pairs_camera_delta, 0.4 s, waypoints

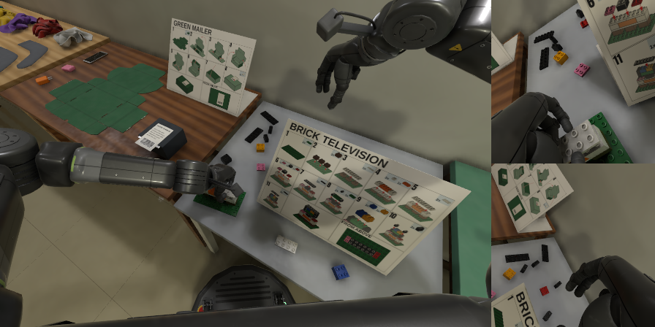R 186 -156 448, -1 58 81, -7 -81 58, 45, tips 15 17 124, 24 76 126, 7 77 125, -10 40 66, -22 39 59. L -60 90 638, 4 67 74, -37 70 -61, 16, tips 18 -25 107, 18 -66 108, 6 -45 63, -10 -42 56, -22 -42 51. Base. Camera 634, 0 -58 -81

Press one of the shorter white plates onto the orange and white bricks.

R: position x=+0 y=+0 z=+0 grip=+1 thumb thumb_x=+0 thumb_y=+0 thumb_z=+0 index index_x=+0 index_y=+0 index_z=+0 middle middle_x=+0 middle_y=+1 middle_z=+0 ring ring_x=+0 ring_y=+0 ring_z=+0 little little_x=+0 little_y=+0 little_z=-1 | L: position x=+0 y=+5 z=+6 rotation rx=-0.6 ry=+0.8 rz=+1.3 grip=-16 thumb thumb_x=+0 thumb_y=-8 thumb_z=-4 index index_x=+2 index_y=+10 index_z=-5 middle middle_x=+0 middle_y=+1 middle_z=+1 ring ring_x=+0 ring_y=+1 ring_z=+1 little little_x=+1 little_y=+0 little_z=+0 | base forward=+0 left=+0 turn_left=+0.0
